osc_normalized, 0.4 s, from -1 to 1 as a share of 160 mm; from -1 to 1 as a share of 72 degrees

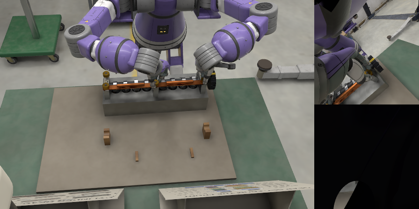R 427 -63 156, 0 1 -100, -89 45 1, 23, tips 15 28 124, 24 67 125, 6 65 125, -10 40 66. L 420 126 158, 0 1 -100, 99 -17 0, 16, tips 14 -28 124, 23 -58 125, 7 -61 125, -11 -43 56. Base. Camera 1261 -134 1001, -65 6 -76, 8 100 1

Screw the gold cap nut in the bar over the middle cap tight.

[0.001, -0.004, -0.001, 0.001, 0.001, -0.407, 0.64, -0.002, 0.019, -0.006, -0.003, -0.005, -0.003, 0.001, -0.013, -0.004, 0.000, 0.000, 0.000, 0.000, 0.000, 0.000, 0.000, 0.000, 0.000, 0.98, 0.000, 0.000, 0.000, 0.000, 0.000, 0.000, 0.000, 0.000, 0.000, 0.000, 0.000, 0.000, 0.000, 0.000, 0.000]
